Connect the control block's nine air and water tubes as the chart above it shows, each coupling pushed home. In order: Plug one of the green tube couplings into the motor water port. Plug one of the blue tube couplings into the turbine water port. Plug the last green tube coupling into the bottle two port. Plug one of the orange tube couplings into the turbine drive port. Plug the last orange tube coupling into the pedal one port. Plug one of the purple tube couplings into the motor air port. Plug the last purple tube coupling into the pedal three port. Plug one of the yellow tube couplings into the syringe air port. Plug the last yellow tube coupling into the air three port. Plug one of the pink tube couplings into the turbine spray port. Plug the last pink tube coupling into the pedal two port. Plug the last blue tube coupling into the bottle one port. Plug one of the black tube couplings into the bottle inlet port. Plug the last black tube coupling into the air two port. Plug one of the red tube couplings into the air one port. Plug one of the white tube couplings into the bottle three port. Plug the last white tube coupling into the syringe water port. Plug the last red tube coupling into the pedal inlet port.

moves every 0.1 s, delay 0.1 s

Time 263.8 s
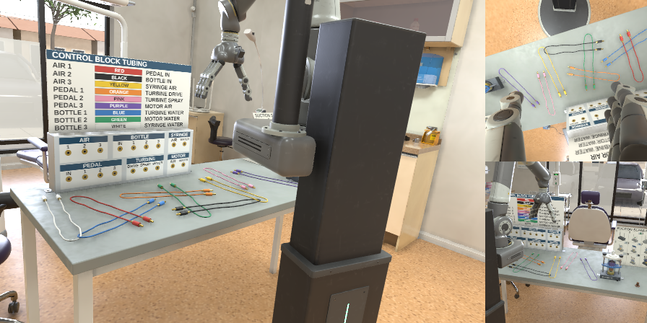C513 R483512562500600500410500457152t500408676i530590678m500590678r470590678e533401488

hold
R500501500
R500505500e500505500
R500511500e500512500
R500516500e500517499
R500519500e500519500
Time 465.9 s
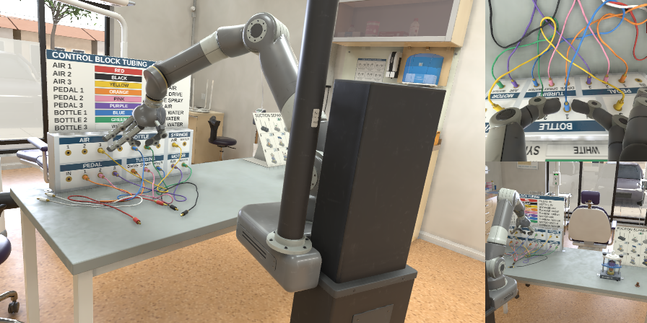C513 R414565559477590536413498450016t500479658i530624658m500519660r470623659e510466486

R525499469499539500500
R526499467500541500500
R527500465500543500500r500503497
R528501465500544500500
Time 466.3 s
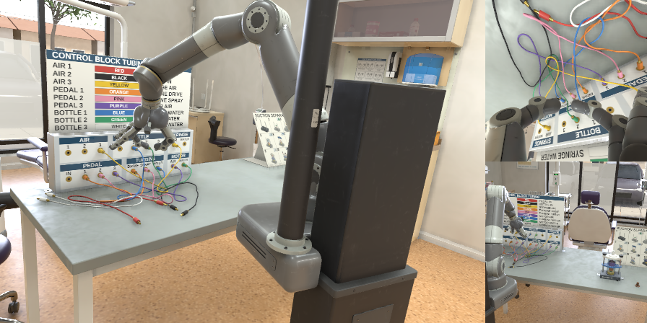C513 R428564543503591542401495517016t500479658i530624658m500519660r470622659e508463474

R527502467500545500500
R525504468500545500500
R520511474500544500500
R515517481500544499500
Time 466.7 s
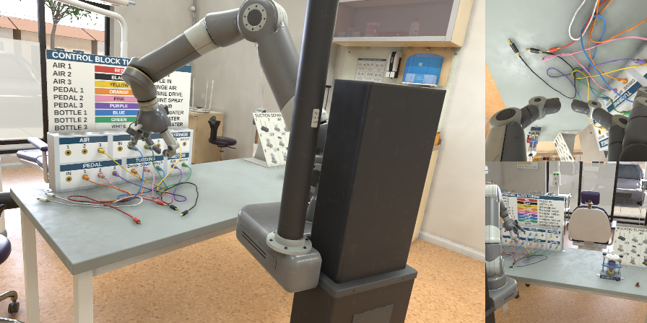C513 R440566530527591532434493575016t500479658i530624658m500519660r470622659e503464469

R510523488500545499500
R508526490500545500500
R508526491501544500500
R508526492501544499500
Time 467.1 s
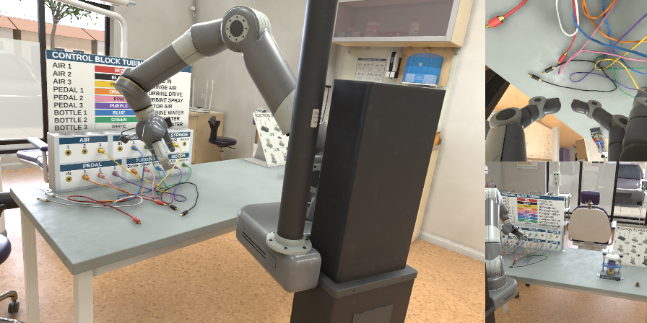C513 R444577524541591509498491600016t500479658i530624658m500519660r470622659e493472474

R507526491500544499500
R507526491500543500500e494511517
R507524493501537500500
R506523495501529500500
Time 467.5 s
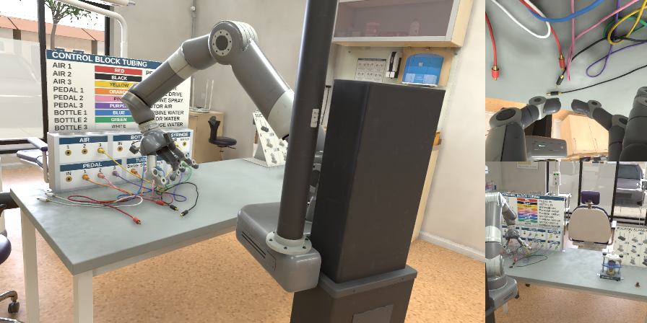C513 R447587520541590485553490584016t500479658i530624658m500519660r470622659e489477480

R503518497500518500500
R502512498500508500500
R501506499
hold
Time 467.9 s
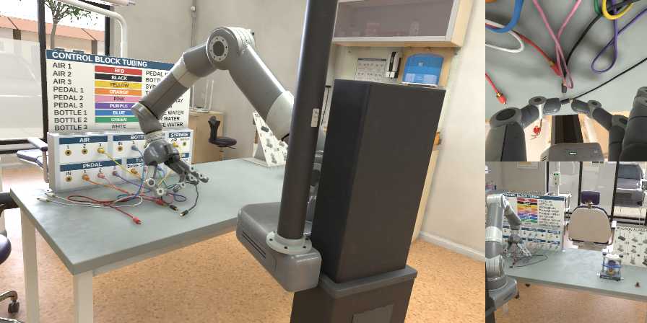C513 R448594519537590477571489569016t500479658i530624658m500519660r470622659e488479482

hold
hold
R506501496500499501500t500501500m500499500
R512504491
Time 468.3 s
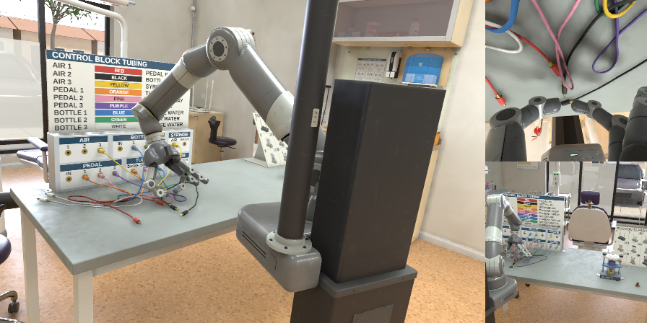C513 R450595518536590477571489570016t500479658i530624658m500518660r470622659e488478482

R514510489500499500500
R513516490500498500500
R508519495
R503519499
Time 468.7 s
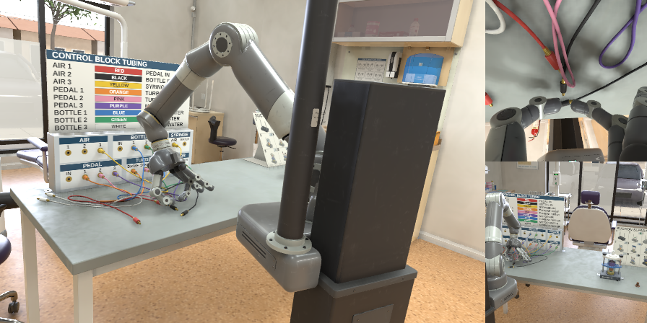C513 R454601514537590478569489571015t500480658i530624658m500518660r470622659e489477481

R498513503
R494507505
R492502508
R491500509
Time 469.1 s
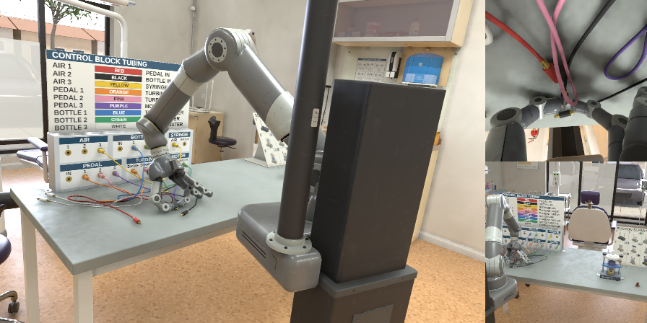C513 R452605516537590478569489571015t500480658i530624658m500518660r470622659e486481483

R491501510
R493501508
R496502505
R498503503
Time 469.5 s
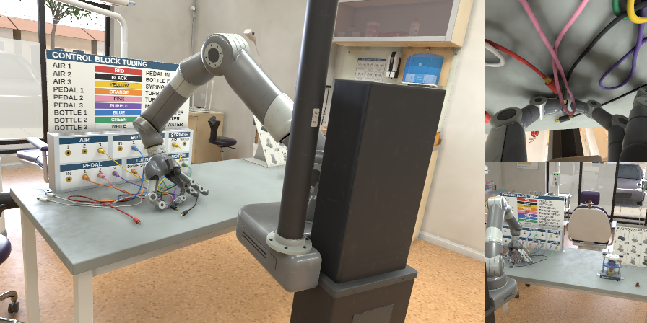C513 R449605520537590478569490571014t500481657i530624658m500518660r470622659e484483485

Rt500499501
hold
Rt500498502
hold
Rt500502502m500496500r500502498
Rt500503501m500495500
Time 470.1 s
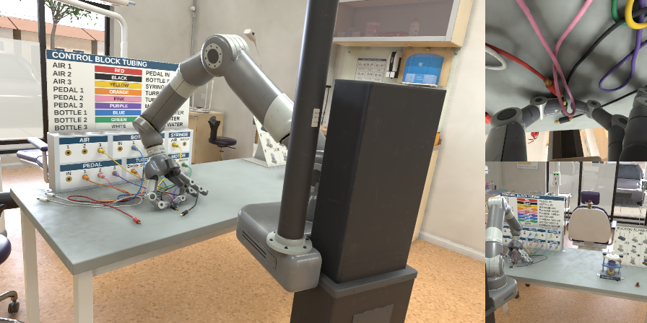C513 R449605520536590478569490572014t500481657i530624658m500518660r470622659e484484485

Rt500504501m500495500
Rm500495500r500503497
Rt500503501m500495500
Rt500501499i500500499m500494497r500503497
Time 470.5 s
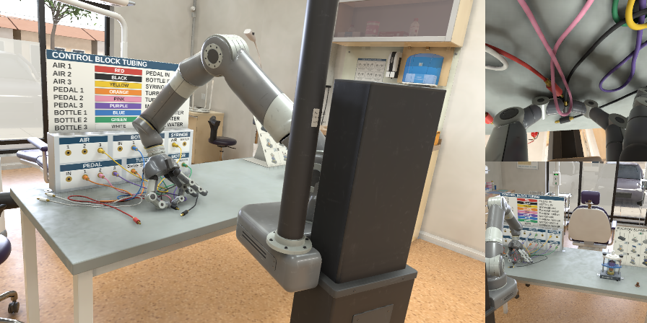C513 R448605520536591478569490571006t500484657i530624658m500513661r470621660e484484485

Rt500508496i500497502m500484491r500499500
Rt500514491i500494505m500476483r500496503
Rt500516491i500493505m500474482r500494505
Ri500494505r500495504
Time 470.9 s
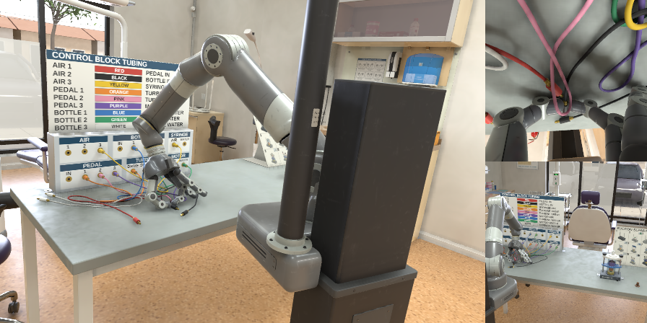C513 R448605520536591478569490571005t500484657i530617664m500513661r470614666e484484485

Ri500493505r500496503
Rm500474482r500496502
Ri500493505r500497502
Ri500507495r500506496
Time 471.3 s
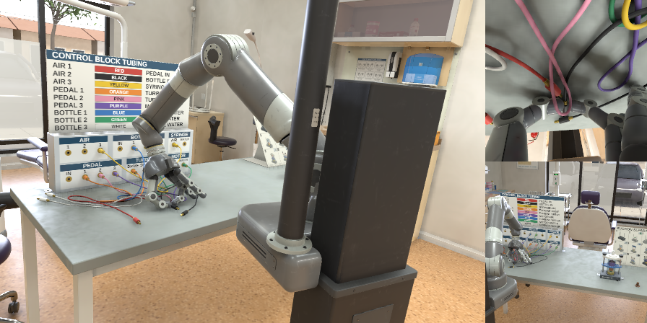C513 R449605520537591479569489571005t500484658i530615665m500512661r470608670e484484484

Ri500513489r500512491
R501503499i500513488
Rt500516490i500511490m500473482r500509493
Ri500503497r500508493
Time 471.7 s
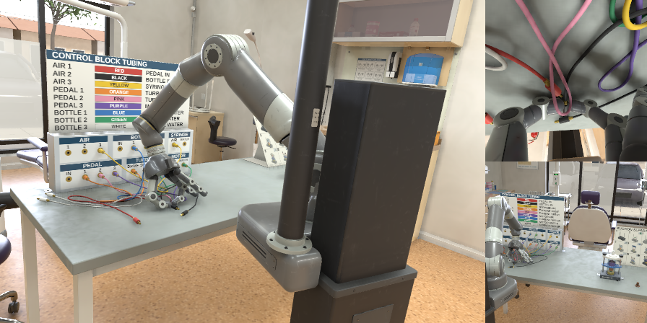C513 R449605520536591478569490571005t500484658i530626656m500513661r470622660e484484485

Ri500501499
Ri500499501r500504496
hold
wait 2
R501501499
